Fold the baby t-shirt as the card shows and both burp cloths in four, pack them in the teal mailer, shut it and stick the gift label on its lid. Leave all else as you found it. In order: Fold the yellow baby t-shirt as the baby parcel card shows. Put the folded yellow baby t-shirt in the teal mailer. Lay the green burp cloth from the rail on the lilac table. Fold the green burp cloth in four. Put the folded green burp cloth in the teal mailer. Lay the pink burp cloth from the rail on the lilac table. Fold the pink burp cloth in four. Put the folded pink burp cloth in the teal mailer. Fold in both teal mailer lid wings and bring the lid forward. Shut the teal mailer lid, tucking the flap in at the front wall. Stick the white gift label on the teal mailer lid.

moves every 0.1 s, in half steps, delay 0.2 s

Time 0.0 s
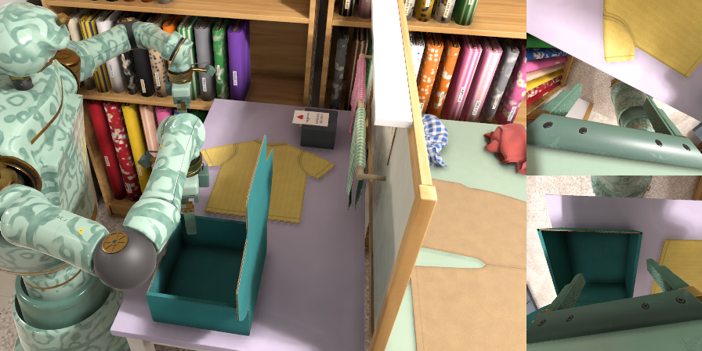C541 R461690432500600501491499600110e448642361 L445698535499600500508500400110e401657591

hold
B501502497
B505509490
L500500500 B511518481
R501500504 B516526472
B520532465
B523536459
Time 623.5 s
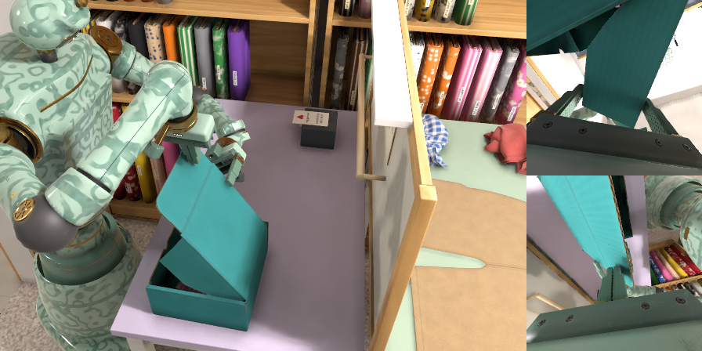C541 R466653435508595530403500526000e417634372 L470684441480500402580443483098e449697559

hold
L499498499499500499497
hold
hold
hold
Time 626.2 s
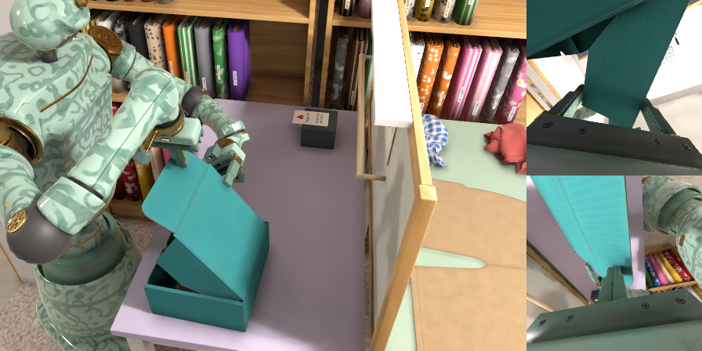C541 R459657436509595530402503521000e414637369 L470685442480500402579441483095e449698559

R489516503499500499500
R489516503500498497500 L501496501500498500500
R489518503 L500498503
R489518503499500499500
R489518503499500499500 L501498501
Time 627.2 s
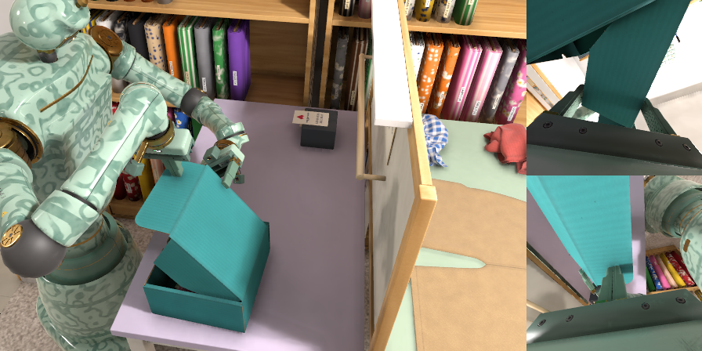C541 R455665437513595529402508520000e411642366 L469686442479500402577438483095e448699559

R493520501499500499500 L501498501499500501500
R493520501499500499500 L500498503499500501500
R493520501499500499497 L499498501499500499500
R493520501499500499500 L499496501
R494520500500500497500 L499498501500500500500
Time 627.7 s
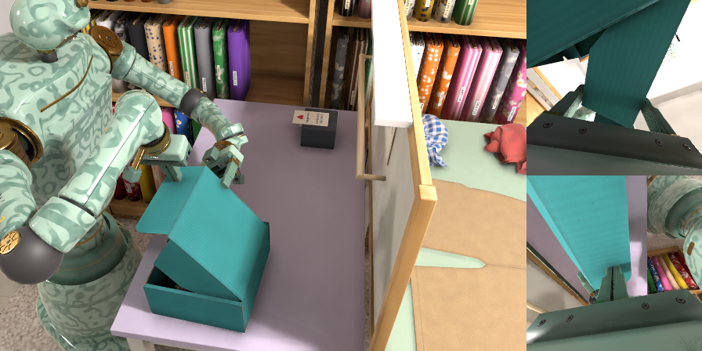C541 R454669437517594528403511520000e409645365 L468687442479500402576437484096e448700559

R493520501500500497500 L499498501500498500500
R493520501499500499500 L499498501
R494520500499500499500 L499496501499500499500
R496520501499500499500 L499498501
R496520501499500499500 L499498501499500499500
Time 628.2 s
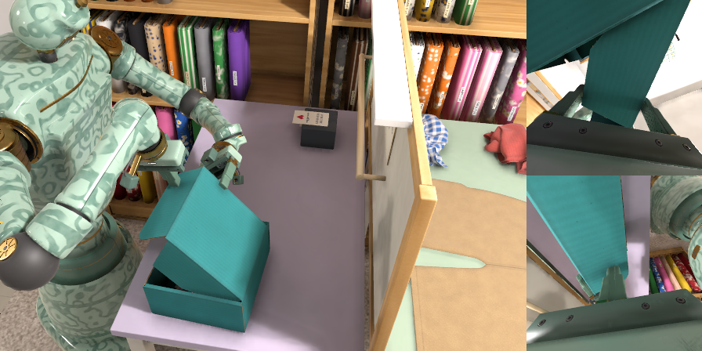C541 R453673437520594528403515520000e408647364 L468688442480501402574435484095e447700560

R497518500499500499500 L497500503499500499500
R497520500499500499500 L496500501499500499500
R497520500 L496502501499500496500
R499520501499500499500 L496502501
R499520501 L496502501500502497500
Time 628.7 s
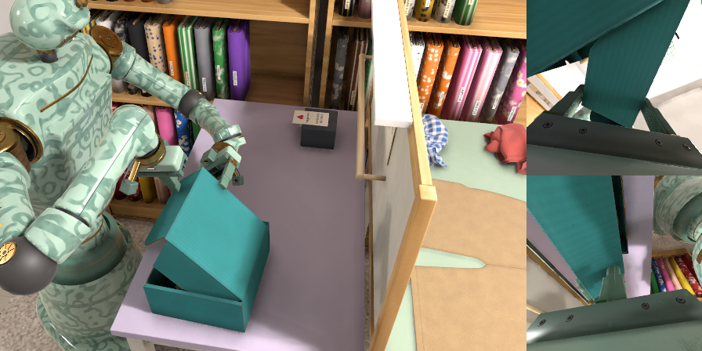C541 R453677437522594527404517520000e407649363 L467689442480500402573433485095e446701560

R500518500500500497500 L494502500500502497500
R499518499 L494502500499502496500
R499516499 L494502500
R500514500499500499500 L494502500500500497500
R500512500 L496502501500500497500
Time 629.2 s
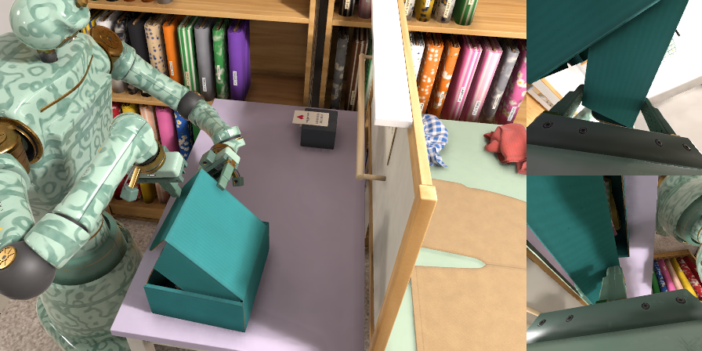C541 R453681437524593527404519520000e405651362 L467690442480500402571431486095e445702560

R499510501 L496500501500502497500
R499508501500500500500 L497500500500502497500
hold
R500504500
hold
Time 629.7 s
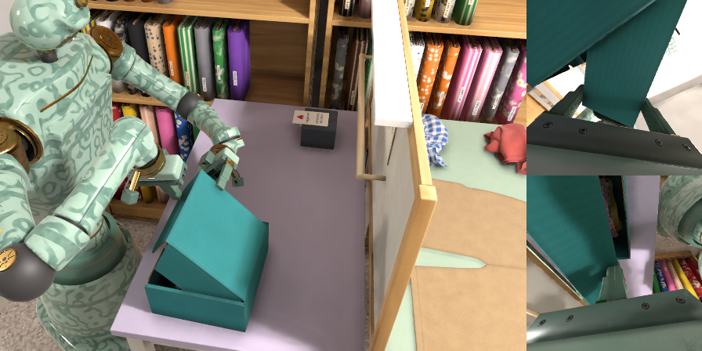C541 R453682437525593526404521519000e405652362 L466690443480500402569429486095e445703560

hold
R500504500
R500508500 L497498500
R501510501500502500500 L497500500500502497500
R503512500
R503512500 L496500499
R503514500 L496500499500500497500
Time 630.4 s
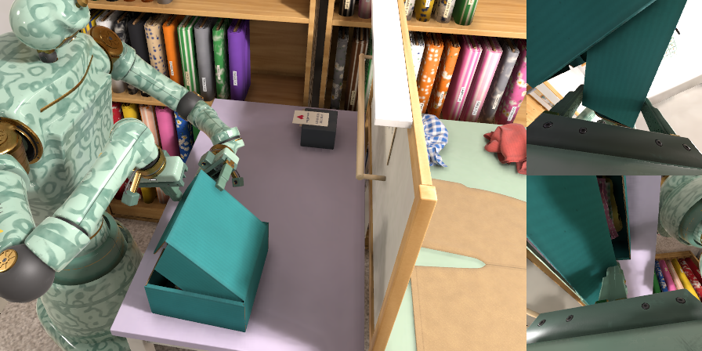C541 R453683437526593526404521520000e405653362 L466691443480500402569429486095e444703560

R503512500
R503510500 L496500499
R501508501 L496500499499502499500
L496502499500502497503
R500504500 L496502499
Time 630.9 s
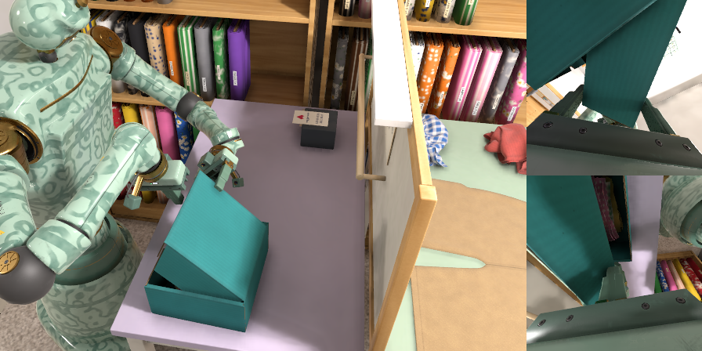C541 R454686437526593526404521520000e405654362 L466691442480500402568428486095e444703560

L494504500501500499503
R500502500 L496506501
L496506501499500499503
R501500501 L496506501
hold
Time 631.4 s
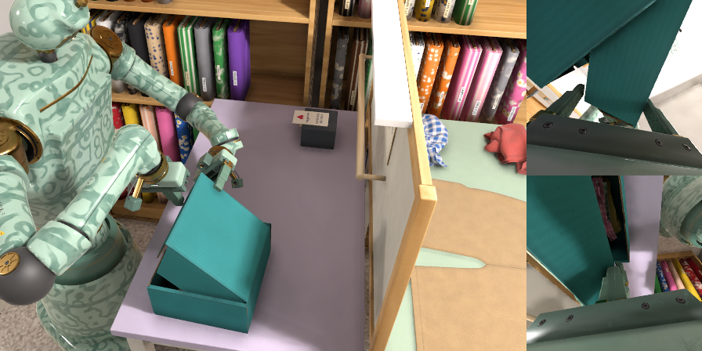C541 R454687437525593526404520520000e405654362 L465692442479500402567427486105e443704560

R501500501500500497500 L496504501504504499500
R501500501 L497504503508506497500
R501500501 L499502504511508497500
L499502504511510497500
R500500500 L499502507511512497500
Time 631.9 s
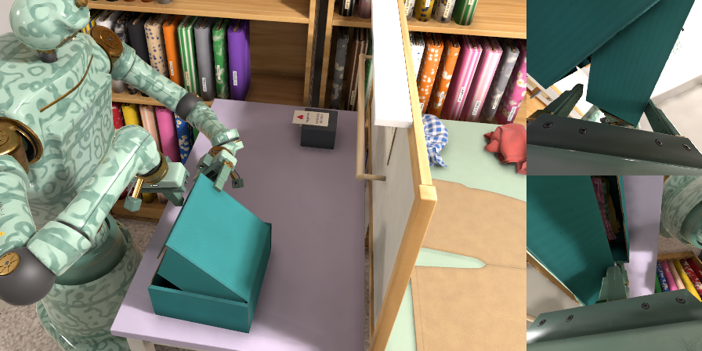C541 R454687437526593526404521520000e405654362 L465692443477503403565426483105e445702560

R500500500500500497500 L499502507511512497500
L499500507513512496500
R501500501 L500500508513512496500
R501500501500500497500 L500500508513514496500
L500500508513512496500
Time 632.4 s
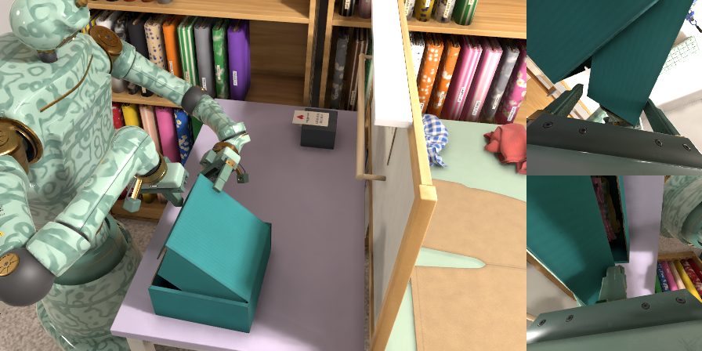C541 R454687437527593526405522520000e404655362 L465693445468514406560427469105e451696560

R500502500 L499500507513512496500
L499500507513512496500
R499502501499500499500 L499500507514512494500
R499504501 L501500507514512494500
R499504501500500497500 L501500507511512494500
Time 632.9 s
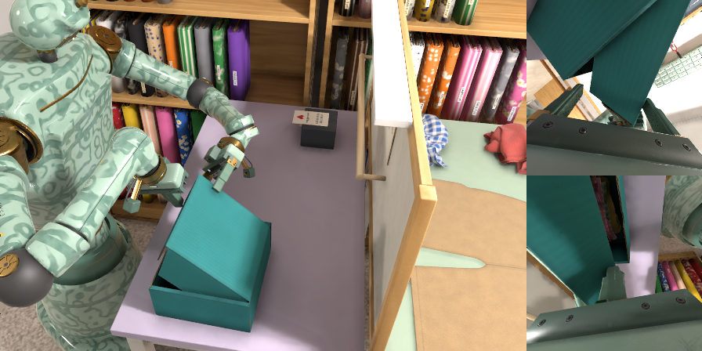C541 R454688437527593526405523520000e404655362 L466693447459525412554429455105e455689558

R497504500 L500500506511512494500
L500500506510510496500
R500502500 L499500504508508497500
R500500500499500499500 L500500503506504497500
L499500501
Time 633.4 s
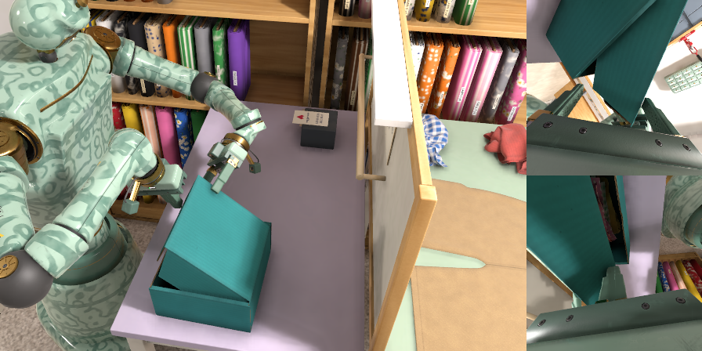C541 R453689438529592526405524520000e404655362 L466693448452536420546432443105e459683556

hold
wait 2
R501500501 L497502500
R501502501 L497502500500500497500
R499504501 L497504500
R499504501 L497506500500502494500
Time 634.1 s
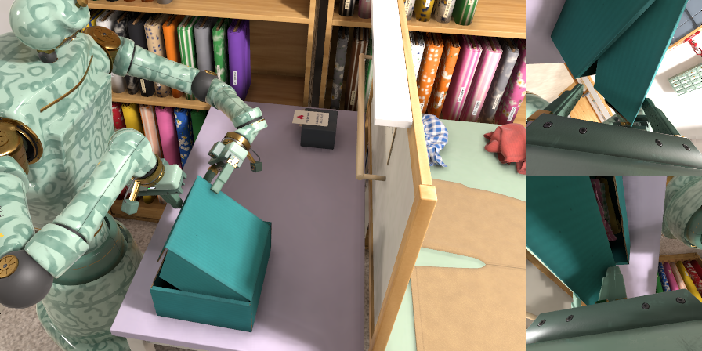C541 R453689437529592525405524520000e404655362 L466693449452537421544432441105e459682556

R499506501501498499500 L496506501500502494500
R499508501 L496506501500502494500
R499508501500500497500 L496508501500502494500
R499510501 L496508501501502493500
R499510501 L494508500501500493500
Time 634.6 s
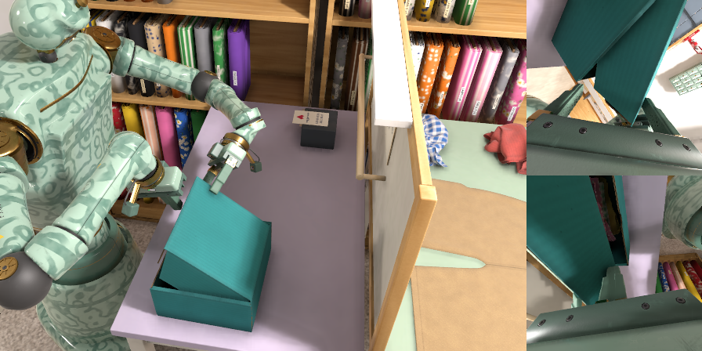C541 R453691438529592526405525520000e403657361 L466695449453539421541430442105e459683556

R499510501 L494508500500500494500
R499508501 L496508501500500494500
R499508501500498497500 L496508501500502494500
R499508501 L496508501500502494500
R499508501 L496508501500502494500
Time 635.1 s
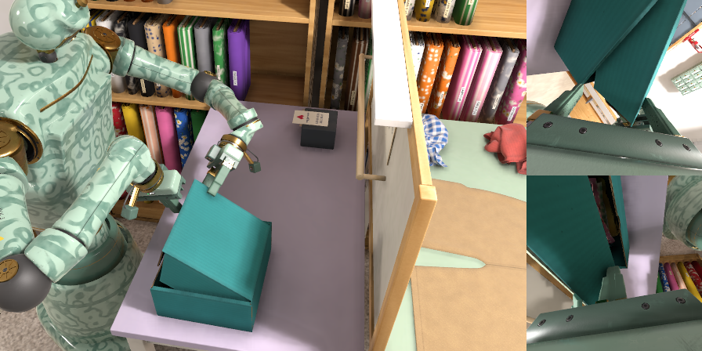C541 R452693438530592525405525520000e402658361 L465697449456541420538428442105e458684557

R500508500 L496508501500502494500
R500508500 L496508501500502494500
R499508501 L496510501500500494500
R497510500500500497500 L496510501501500493500
R497510500 L496510501501502493500
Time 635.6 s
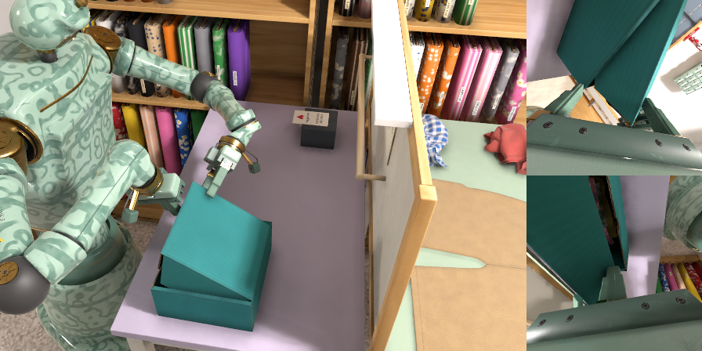C541 R452696438530592526405526519000e401659361 L464698449457543420534426442105e457685558

R500508500 L497508500500502494500
R500508500 L497508500500502494500
R500506500 L496508501500500494500
R499506501 L496508501501500496500
R500504500499500499500 L497506500501502496500
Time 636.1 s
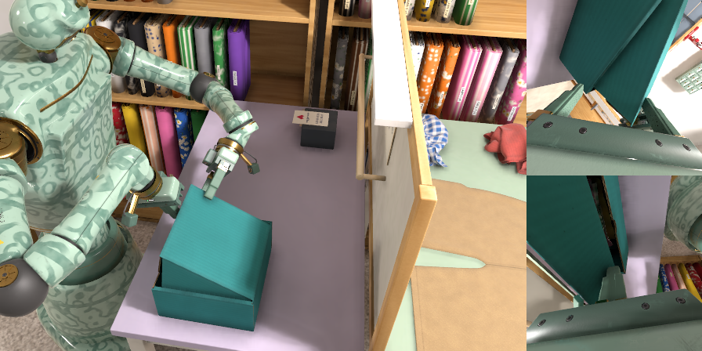C541 R451698438531591526406527519000e401660361 L464701449459545420529424442105e457686559

R500502500 L497504500501502496500
R500502500 L497504500
hold
hold
hold
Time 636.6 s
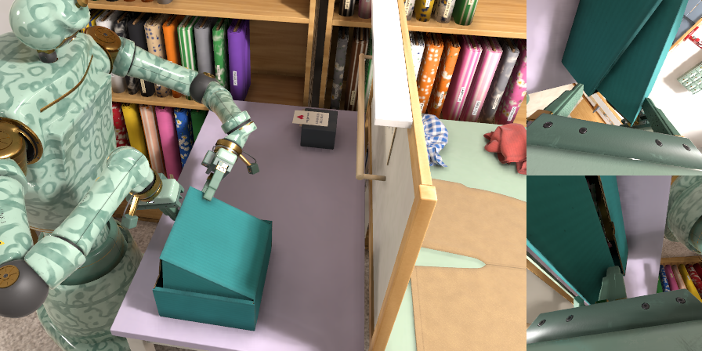C541 R451700438531592525406527519000e400661361 L464702449460546420527423442105e457686559

hold
L497500500500500497500
R500498500500500497500 L497502500
R500500500 L499502501501502496500
L499504501501502496500
R499502501 L499506501500502494500
R499504501500500497500 L497508500500502494500
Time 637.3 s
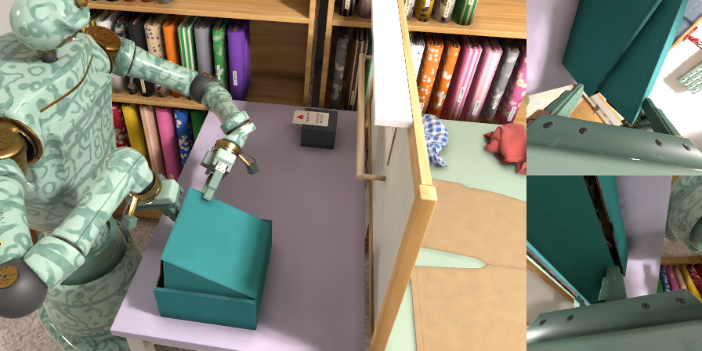C541 R451700438532591525406528519000e400661361 L464702449461547421526423442105e457686559

R499506501 L497508500500502494500
R500506500 L496508501501500493500
R500506500 L497508503
R500504500 L497508503501502493500
R499504501500500497500 L499508501
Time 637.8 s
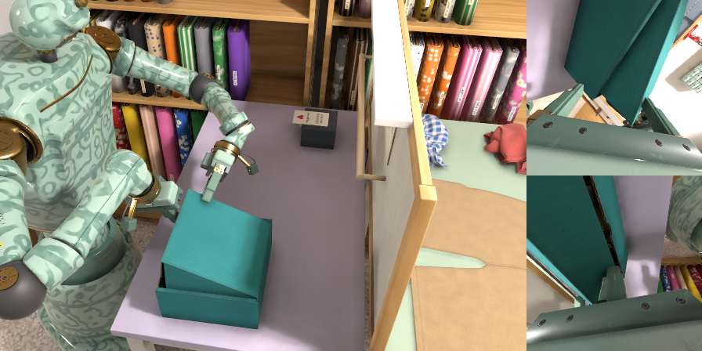C541 R451702438533591525406529519000e399662360 L463704450463548420522421442105e456687560

R499504501 L497508500500502494500
R499504501 L497508500501500493500
R499504501 L499508501
R499504501 L499510501503502494500
R499504501 L499510501503502494500
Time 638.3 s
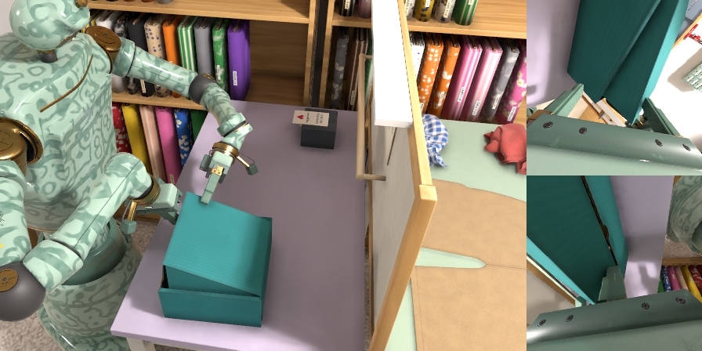C541 R450703438534591525406530519000e399663360 L463706450465550420518420442105e456687560

R497504500 L499510501501502493500
R497504500 L499510501
R497504500 L499508501503500494500
R497504500 L499506501503500494500
R496504501 L499506501501502493500
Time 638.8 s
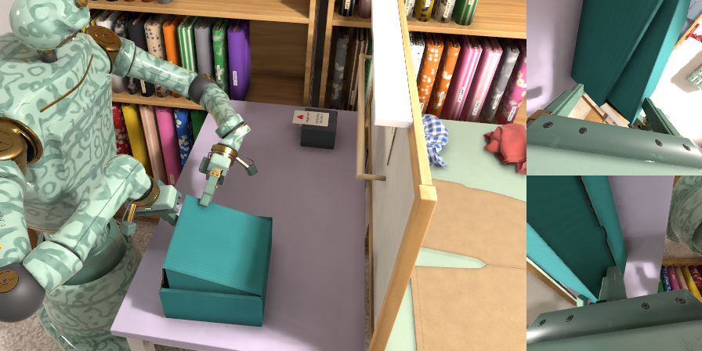C541 R450705438534591525407530519000e398663360 L463708450467552421514420442105e455688561

L499506501
L499504501501500496500
R499500501 L499502501501500496500
L500502500
hold
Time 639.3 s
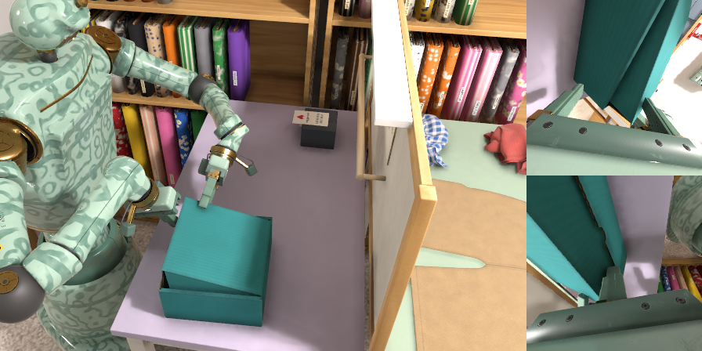C541 R450705438534591525407530519000e398664360 L463709450469554422510420441105e455688561

hold
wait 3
R499494499
R499488499
R497478497
R497470497e501476496
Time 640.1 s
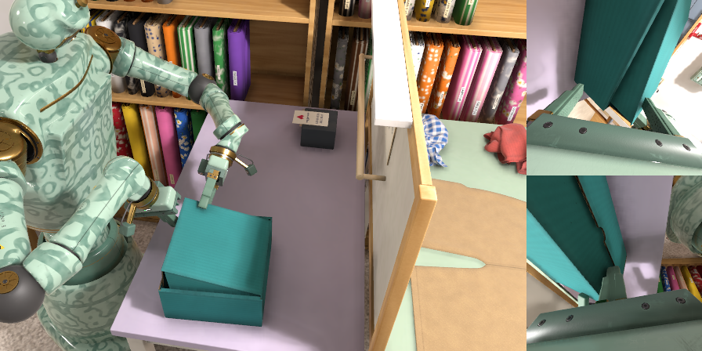C541 R449705438534591525407530519000e398663360 L463710450469554422509420441105e455688561

R497464494e500476497
R497462494e500480497
R497462494 L499500501501500499500
R499464493 L499502501501500496500
R500468489500498503500 L499504501503500494500
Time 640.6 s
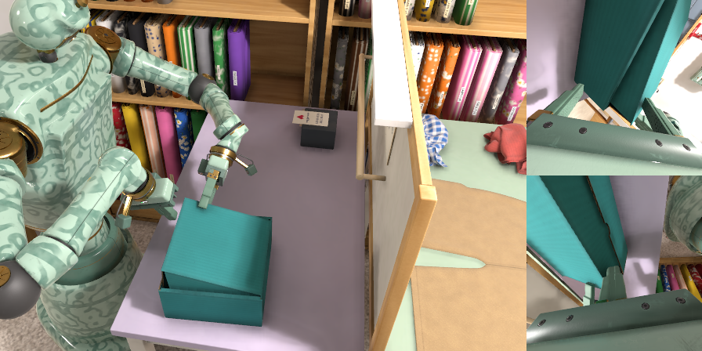C541 R449697437534591525407530519000e398658359 L463710450469554422509420441105e456688561

R501470482500498506500 L499506501503500494500
R507472473501496507500 L500506500503502494500
R513472465501494510500 L499508501503502494500
R516474459501492510500 L499510501504502493500
R518476456501494510500 L499510501504500493500
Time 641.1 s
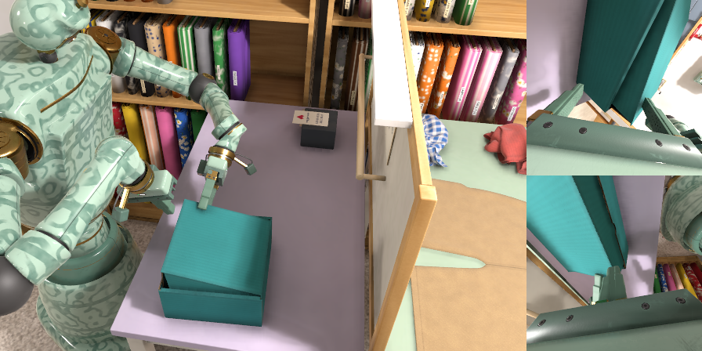C541 R450689432530592526405526517000e395654358 L463711451471557423505421439105e456688561

R520480458500494508500 L501508501503500492500
R520486460500494508500 L501508501503500492500
R523490463500496508500 L501510501504502493500
R526492463500498508500 L501508501503502494500
R528494463501500510500 L501508501503500494500
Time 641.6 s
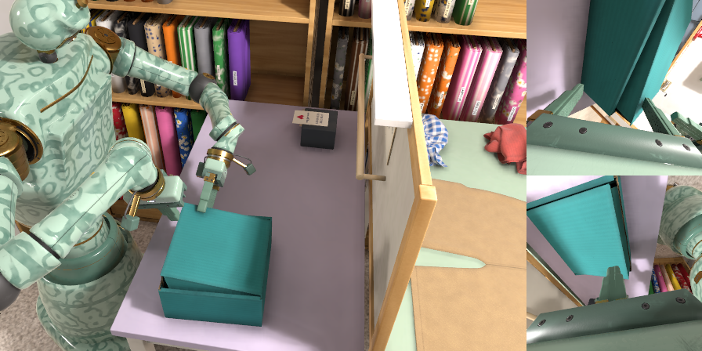C541 R455684421520594529402518512000e394652357 L463713451475561425500422437105e456687561

R531494463501500510500 L499508501503500494500
R534494463500500508500 L499508501504500493500
R535494462500502508500 L499506501504500493500
R535494465500502508500 L501506501503500494500
R533496468500500508500 L501506501503500494500
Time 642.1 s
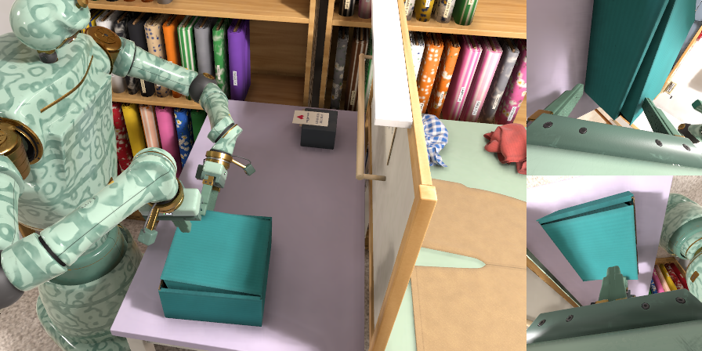C541 R463682412512595530401509511000e398650359 L464715451478564426495424435104e456687561

R530496473499500507500 L501508501503500494500
R524496476500500506500 L500506500503500494500
R517498483500500506500 L500504500503500494500
R510498490 L500502500
R504498496
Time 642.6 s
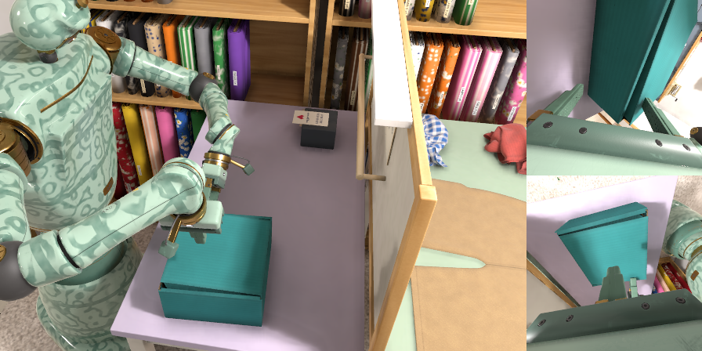C541 R471681404505595531401502511000e403648361 L464717451481566428492426434104e456687561

R501498499499500501500 L499502501501502499500
hold
R499500501
hold
hold
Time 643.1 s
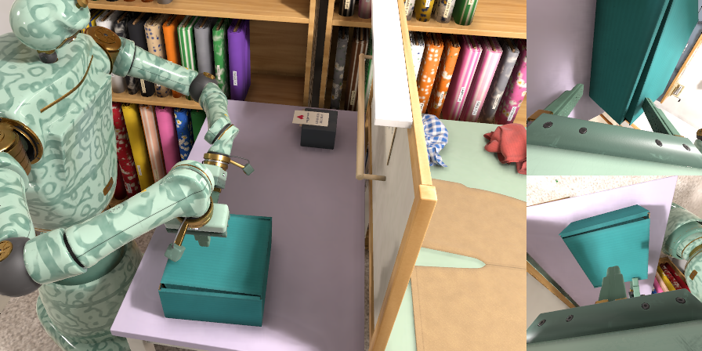C541 R472681403503595530401500511000e405648362 L464717451481567428490426433105e456687561

hold
L500502500500500497500
hold
L500504500500500497500
hold
L500504500501500496500
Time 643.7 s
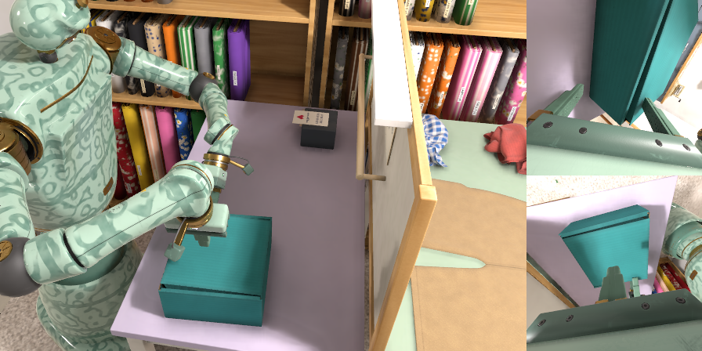C541 R472681403503595530401500511000e404648362 L464718451482567428489426433105e456687561

hold
L499502501
L499502501501500499500
L500504500500500497500
L500504500500500497500
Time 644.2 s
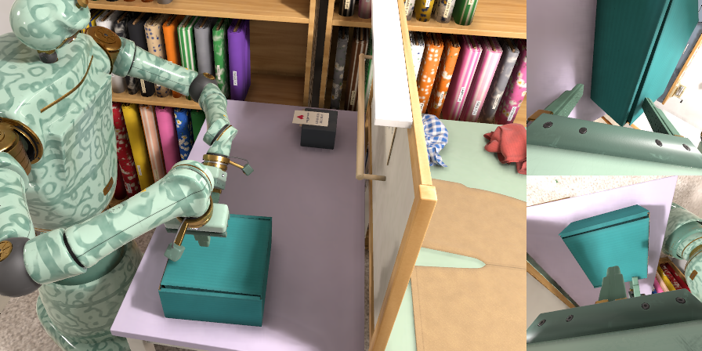C541 R472681403503595530401500511000e404648362 L464719451484568428488427433105e456687561

L500504500500500497500
L500504500501500496500
hold
L500502500
L500502500501500499500
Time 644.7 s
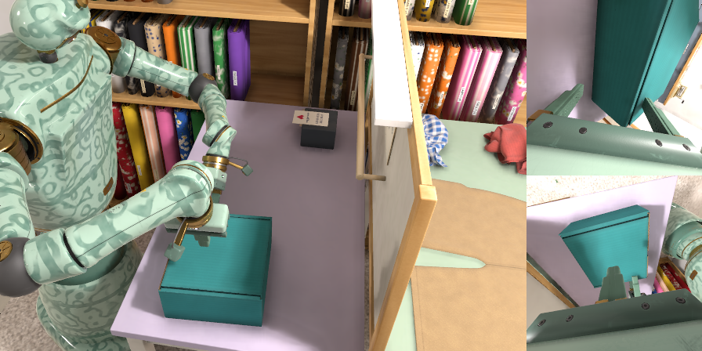C541 R472681403503595530401500511000e404648362 L465720451486569429486427433104e456688561

hold
L500502500500500497500
L500502500500500497500
hold
hold
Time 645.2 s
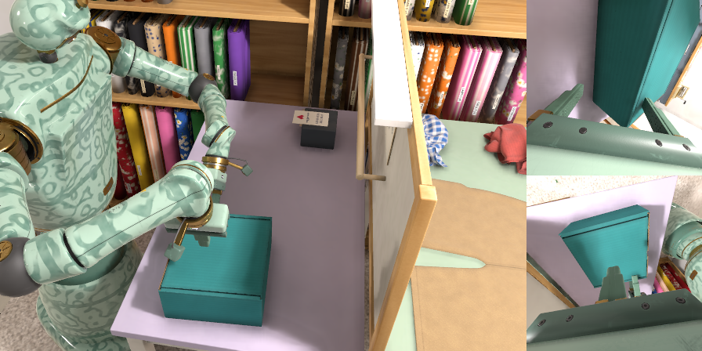C541 R472681403503595530401500511000e404648362 L465720451487569429485427433105e456688561

hold
L499496501
L500494503
L500488506
L500482508
L501476510
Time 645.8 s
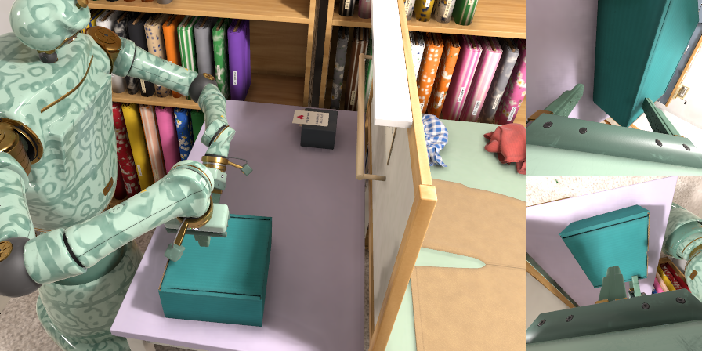C541 R472681403503595530401500511000e404648362 L465719452487569429484428433104e456687562

L500476511
L500476511
L501476513500500500497
L503476517497498500500
L506478520494496500497
